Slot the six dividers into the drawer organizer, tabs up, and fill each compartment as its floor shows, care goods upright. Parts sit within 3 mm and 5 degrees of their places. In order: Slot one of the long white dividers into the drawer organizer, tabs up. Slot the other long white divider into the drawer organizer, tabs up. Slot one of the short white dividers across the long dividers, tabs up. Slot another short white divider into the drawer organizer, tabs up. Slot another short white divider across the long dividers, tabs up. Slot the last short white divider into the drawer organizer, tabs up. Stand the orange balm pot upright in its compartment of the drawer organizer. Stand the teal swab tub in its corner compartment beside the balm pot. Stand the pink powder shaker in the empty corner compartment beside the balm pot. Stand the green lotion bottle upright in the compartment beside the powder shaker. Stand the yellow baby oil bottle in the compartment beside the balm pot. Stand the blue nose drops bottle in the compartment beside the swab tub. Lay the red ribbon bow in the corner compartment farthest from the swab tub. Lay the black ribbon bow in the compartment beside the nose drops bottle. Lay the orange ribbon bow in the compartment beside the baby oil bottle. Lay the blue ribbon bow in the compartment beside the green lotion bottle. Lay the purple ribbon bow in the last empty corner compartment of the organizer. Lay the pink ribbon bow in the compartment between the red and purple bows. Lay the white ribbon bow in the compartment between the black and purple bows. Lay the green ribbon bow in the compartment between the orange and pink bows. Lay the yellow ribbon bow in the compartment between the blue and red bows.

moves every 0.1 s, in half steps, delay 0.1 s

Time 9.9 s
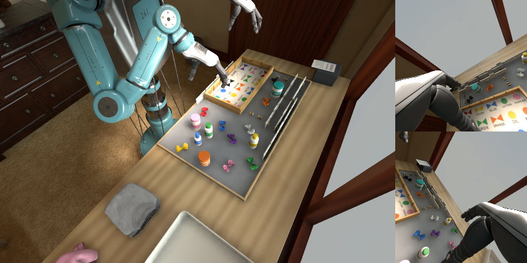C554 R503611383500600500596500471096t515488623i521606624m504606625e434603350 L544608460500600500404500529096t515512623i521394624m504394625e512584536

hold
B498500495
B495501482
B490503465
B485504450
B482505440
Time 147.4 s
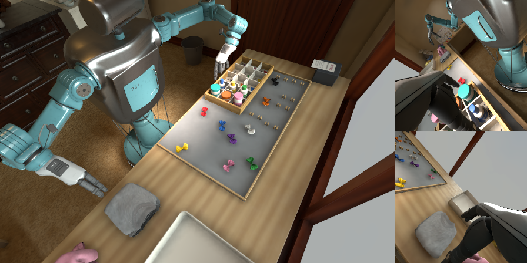C554 R407642306500600500590500456096t515488623i521606624m504606625e340645335 L523661459500600500559500581072t515512623i515394624m506456575e508618539

hold
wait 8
L500492487500488500500t500491502i500509502
L500484470500474500500t500485502i500515502
L499486446500450500500t500483501i500516501
L495496430500428500500t500488500i500512500
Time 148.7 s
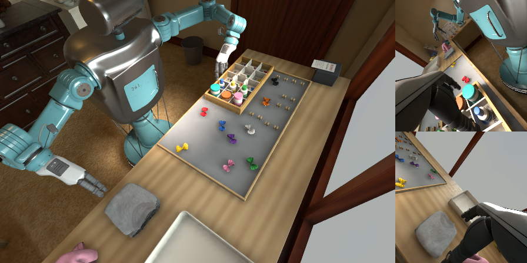C554 R407642306500600500590500456096t515488623i521606624m504606625e340645335 L523659453500600501542499591051t516499625i515408626m506456575e509618538

L488504427500418500500t500489500i500511500e510492488
L484510431500420500500t500488500i500512500
L480512436497422499500t500487500i500512500
L473514440497422499500t500489500i500512500
L468516444499422498500t500491500i500510500
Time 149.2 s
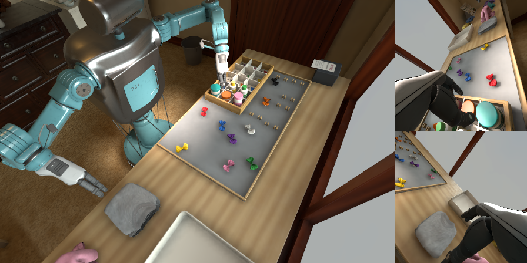C554 R407642306500600500590500456096t515488623i521606624m504606625e340645335 L518661436500600501472499596025t515481625i515426626m506456575e514617531

L460518446500418500500t500492500i500505500
L452518448497412499500t500497500i500504500
L447520451497408499500t500501500i500501500e545514341
L442524458497410499500t500497499i500506499m500500499e529512324
L445526468499422498500t500499500i500501500e509496337
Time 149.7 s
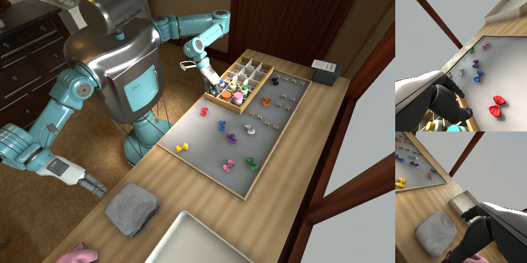C554 R407642306500600500590500456096t515488623i521606624m504606625e340645335 L505667423499600500413499549015t515475624i516433625m506456574e525621496

L456526480499444498500t500494499i500505499m500500499e495486380
L472520490500466500500t500499500i500498500m500500501e494484429
L489514497500484500500m500500501e497486468
Le499486489
hold
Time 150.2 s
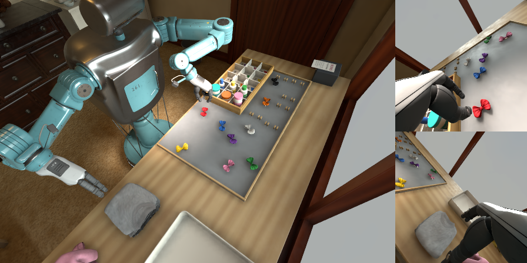C554 R407642306500600500590500456096t515488623i521606624m504606625e340645335 L499671420501600500402501522012t515473624i516433625m506457575e524617478

L498500501501500502500
L500500500
hold
hold
L499514498e498494496
L497530495e495488487
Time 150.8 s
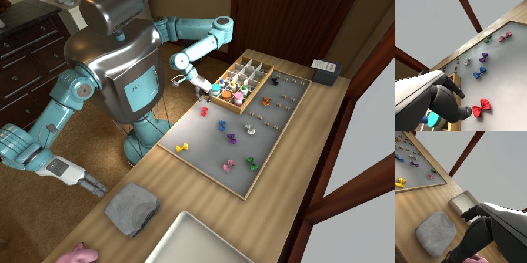C554 R407642306500600500590500456096t515488623i521606624m504606625e340645335 L499671420500600500402500522013t515473624i516433625m506456575e524617478

L497548490e496488480
L497562490e497502477
L498558492
L498548496
L500536500
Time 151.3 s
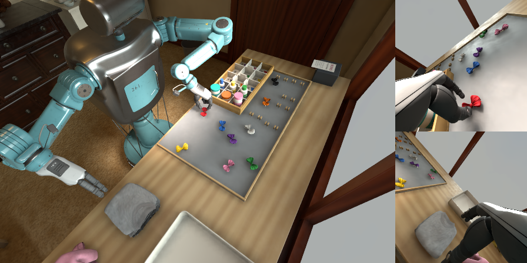C554 R407642306500600500590500456096t515488623i521606624m504606625e340645335 L498684418500600500402500522013t515473624i516433625m506456575e523619473

L500526500
L500514500
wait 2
Lt500498500i500501500
Lt500496500i500504500
hold
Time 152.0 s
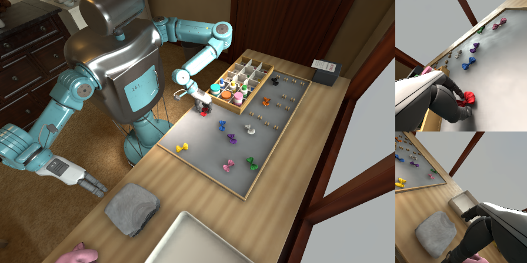C554 R407642306500600500590500456096t515488623i521606624m504606625e340645335 L498689418500600500402500522012t515472624i516433625m506457575e523621473

Lt500496500i500504500
Lt500497500i500504500
Lt500497500i500504500
Lt499497500i500505500
Lt499497500i500505500
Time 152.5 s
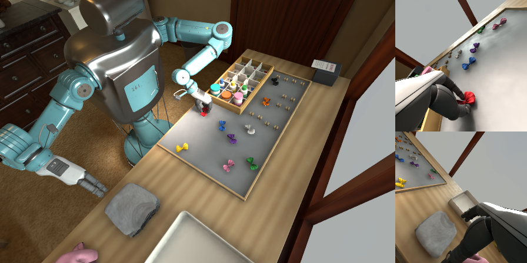C554 R407642306500600500590500456096t515488623i521606624m504606625e340645335 L498689418500600500402500522003t516467624i516439625m506457575e523621473

Lt499496500i500505500
Lt500496500i501506500
Lt501499500i501504499
Lt501495498i501507497m500500498
Lt501491497i502510496m500500497
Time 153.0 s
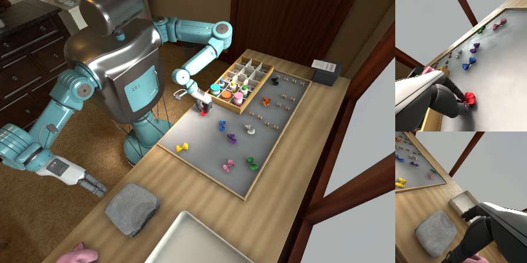C554 R407642306500600500590500456096t515488623i521606624m504606625e340645335 L498689418500600500402500522000t515465625i516443626m506456575e523621473

Lt501489496i502510496m500500497
L500496500i502510497m500500497
L499482498m500500497
L499462498m500500497
L502432499i501511496m500500497e502456508
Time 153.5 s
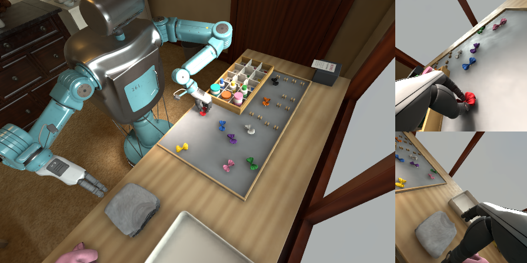C554 R407642306500600500590500456096t515488623i521606624m504606625e340645335 L498687418500600500402500522000t515463624i517443626m506456570e523619473

L507412505e499426516
L531414524500504500500m500500497e503416557
L556432545500508500500e506438601
L576454562500510500500m500500497e503470634
L585470566500512500500e494496646
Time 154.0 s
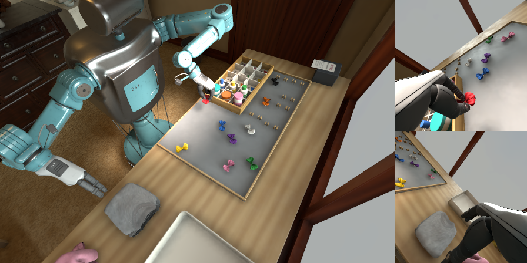C554 R407642306500600500590500456096t515488623i521606624m504606625e340645335 L506667424500600500403500526000t515464624i516444625m506456566e524604492

L587482570500512500500e481518644
L588490571502510499500m500499498
L589494570502510499500
L589494570502512499500
L589496570500512500500
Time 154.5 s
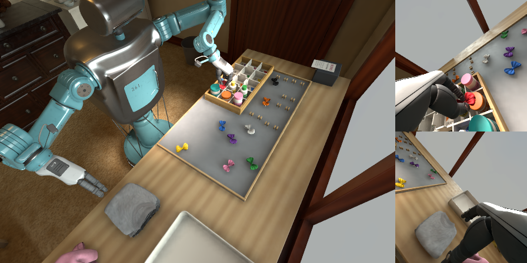C554 R407642306500600500590500456096t515488623i521606624m504606625e340645335 L529663442500600500406500535000t515464624i516444625m506455563e516609526

L589496570499512498500
L588496571499512498500
L588496571502512499500
L587496570502512499500
L588498569500512500500
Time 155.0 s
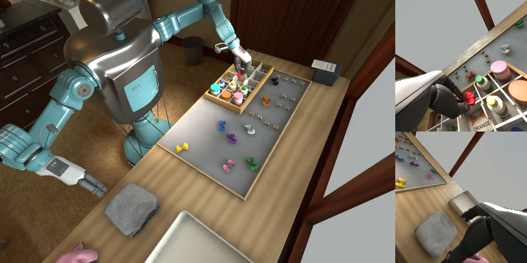C554 R407642306500600500590500456096t515488623i521606624m504606625e340645335 L553662461500600500411500545000t515464624i516444625m506455563e505615542

L589500570500512500500
L588502571499512498500
L587508570501512497500
L586518568502510499500
L577532561502510499500
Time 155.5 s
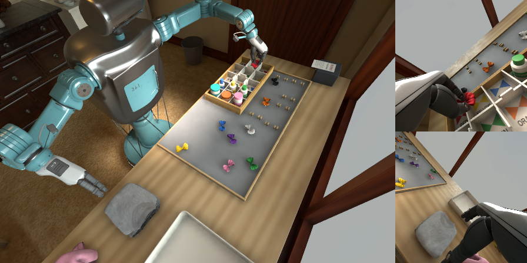C554 R407642306500600500590500456096t515488623i521606624m504606625e340645335 L576663479500600500416500554000t515464624i516444625m506455563e504616543

L567544553502508499500e519498481
L544544536501506497500e515496485
L523536517
L506524506500502500500
hold
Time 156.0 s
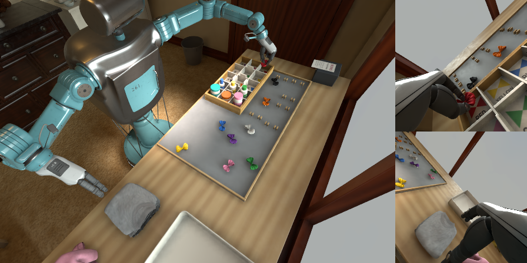C554 R407642306500600500590500456096t515488623i521606624m504606625e340645335 L588673489500600500419500559000t515464624i516444625m506455563e508616540

hold
hold
hold
L502518499
L502538499
L502550499
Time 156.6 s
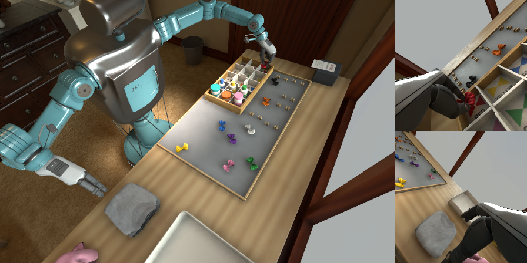C554 R407642306500600500590500456096t515488623i521606624m504606625e340645335 L588676489500600500419500559000t515464624i516444625m506455563e508616539

L500548500
L500538500
L500526500
L500514500
hold
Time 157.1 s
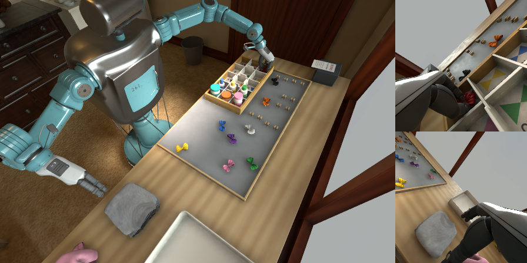C554 R407642306500600500590500456096t515488623i521606624m504606625e340645335 L588686489500600500419500559000t515464624i516444625m506455563e509618538

hold
hold
Lt501495499i501505499
L500498500t500499500i500501500
L500496500t500501500i500499500
L500494500t500502500i500499500
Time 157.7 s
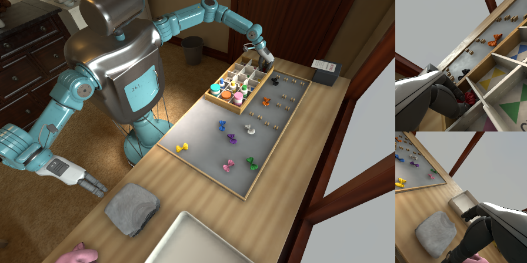C554 R407642306500600500590500456096t515488623i521606624m504606625e340645335 L588686489500600500419500559001t515465624i516443626m506455563e509618538

L500490500i500498499
L500484500t500503500i499497500
L500470500t500509500i499490500m500501504
L503456496499498498500i499491500
L513438482498486496500t500504500i499494500m500501508
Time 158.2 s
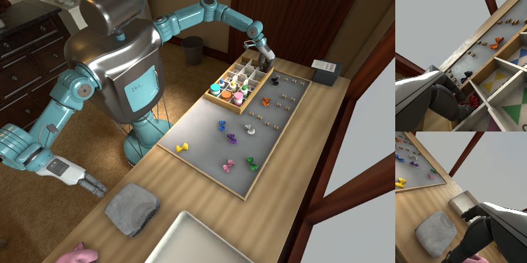C554 R407642306500600500590500456096t515488623i521606624m504606625e340645335 L588680489500600500419501559012t515473624i515435626m507456566e508617539

L527430465496470493500i500499500m500500505
L542448442496452488500m500499504
L551474425494440485500m500500502
L548496432494446485500m500500502
L534510453496462488500m500500502
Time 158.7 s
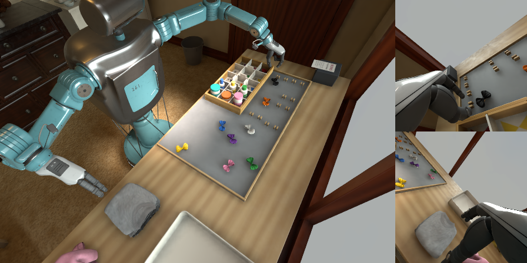C554 R407642306500600500590500456096t515488623i521606624m504606625e340645335 L599669474511599498403511522013t515473624i515433626m507456572e515614528

L517512477499480494500m500500502
L505506493
L500504500
hold
hold
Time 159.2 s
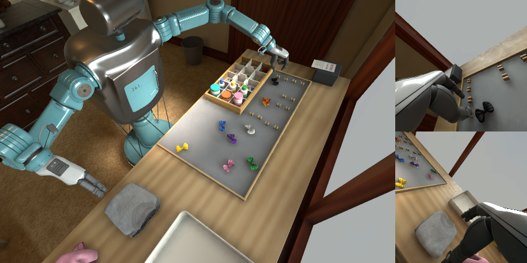C554 R407642306500600500590500456096t515488623i521606624m504606625e340645335 L601671471514599498402514513013t515473624i515433626m507456574e517614525

L500500500
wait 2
L498514496
L499530494500498500500
L499550489
L498562488500498500500
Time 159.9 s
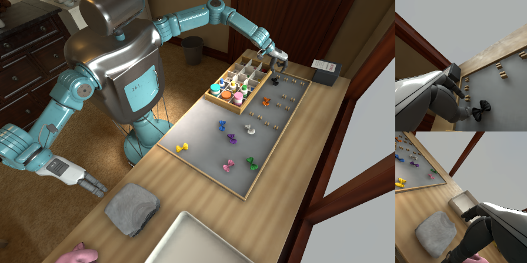C554 R407642306500600500590500456096t515488623i521606624m504606625e340645335 L601676470513599498402514513013t515473624i515433626m507456574e518616523

L497560490
L500548496
L499534498
L500524500
L500514500
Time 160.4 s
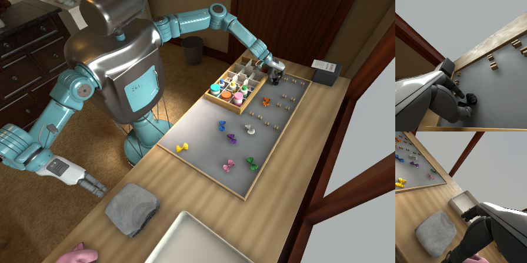C554 R407642306500600500590500456096t515488623i521606624m504606625e340645335 L601688469513599499402514512013t515473624i515433626m507456574e519620520

hold
hold
Lt500495500i500506500
hold
Li500506500
Lt501495500i501506500
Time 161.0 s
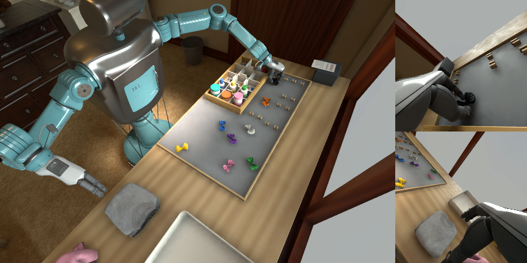C554 R407642306500600500590500456096t515488623i521606624m504606625e340645335 L601688469513599498402513512008t514470625i515439626m507456574e520620520

Lt501495500i501506500
Lt501494500i501507500
Lt500494500i500507500
Lt500493499i500502499
Lt501495498i501506498
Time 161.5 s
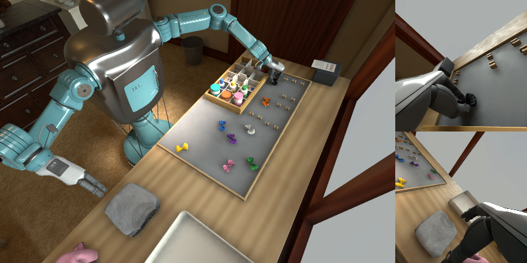C554 R407642306500600500590500456096t515488623i521606624m504606625e340645335 L601688469513599498402514512001t515467625i516445626m507456574e520620520

Lt501491497i502509497m500500498
Lt501487496i502511496m500500497
Lt501486496m500500497
L498494501t501487496i501508496m500500497
L498476501m500500497
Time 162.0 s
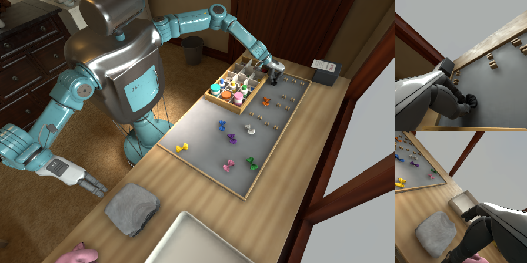C554 R407642306500600500590500456096t515488623i521606624m504606625e340645335 L601688469513599499402513512000t515468625i517449625m507456570e519620520

L492452502
L475430504499504498500t502486496i501507497m500500497
L447432503500512500500
L417450506500520500500m500500497
L397470507500524500500
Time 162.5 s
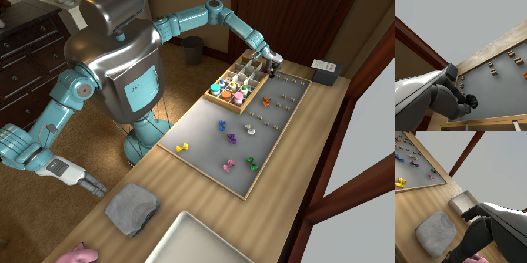C554 R407642306500600500590500456096t515488623i521606624m504606625e340645335 L590674470514599497403514520001t515468625i517449625m507456566e514616532

L389480509501524502500i501506497m500500497
L388484510499524503500
L387486508499526503500
L387490508501526502500i501506497m500499499
L387494508501526502500
